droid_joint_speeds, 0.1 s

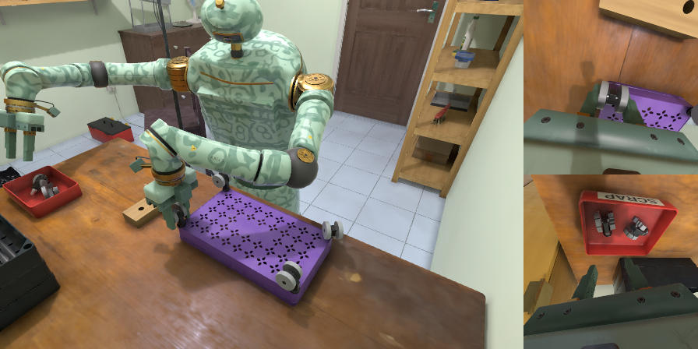R joints 105 73 -69 93 -122 89 -18, 648 -451 129, 48 9 -88, -19 98 0, 49. L joints 99 15 -66 85 125 -136 17, 608 58 63, 1 -2 -100, -99 14 -1, 36. Torso joints 98. Base. Camera 983 458 549, -74 -35 -57, -43 90 0

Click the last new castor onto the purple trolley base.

[0.00, -0.01, 0.00, -0.01, 0.00, 0.00, 0.00, 0.55, -0.02, -0.02, -0.01, -0.01, -0.03, 0.02, 0.00, 1.00, 0.000, 0.000, 0.000, 0.00]
